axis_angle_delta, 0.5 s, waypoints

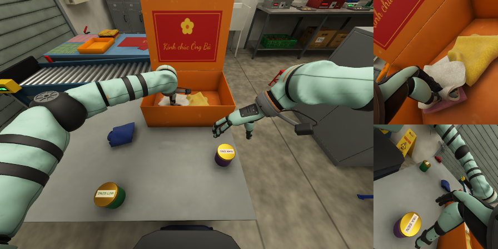R 432 -139 157, 0 0 -100, 10 100 0, 81, tips 13 -11 103, 18 89 104, 3 90 105. L 690 67 60, -7 -1 -100, -99 -11 7, 0, tips 3 -30 104, 17 -38 104, 3 -46 107. Base. Head 0 36. Camera 213 -1 474, 64 0 -77, 0 -100 0

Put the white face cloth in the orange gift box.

right position: 0.0 0.0 0.0; thumb: 0.0 0.0 0.0; index: 0.0 0.0 0.0; middle: 0.0 0.0 0.0
left position: 0.0 -0.1 0.2; rotation: 0.08 0.83 -0.56 0.1; gripper: 5.6; thumb: 1.1 2.5 -0.1; index: 0.0 -3.5 0.0; middle: 0.0 -2.5 -0.2
base: 0.0 0.0 0.0
